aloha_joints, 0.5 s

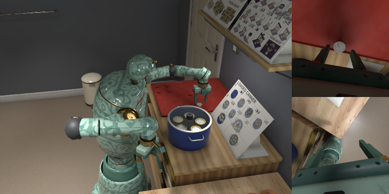R joints 66 137 -37 141 -86 102 -168, 229 -419 195, 0 0 -100, -48 -88 0, 110. L joints 85 50 -62 101 133 -136 -156, 522 278 78, -1 0 -100, 96 26 -1, 62. Torso joints 227. Base. Camera 319 -1267 1100, -9 83 -54, 99 10 -1
[1.491, 0.870, -1.081, 1.769, 2.319, -2.370, -2.725, 0.56, 1.150, 2.389, -0.645, 2.453, -1.504, 1.777, -2.939, 1.00, 0.227, 0.000, 0.000, 0.000]

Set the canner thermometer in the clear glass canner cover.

[1.461, 0.878, -1.071, 1.790, 2.290, -2.351, -2.731, 0.56, 1.150, 2.389, -0.644, 2.453, -1.504, 1.777, -2.939, 1.00, 0.227, 0.000, 0.000, 0.000]
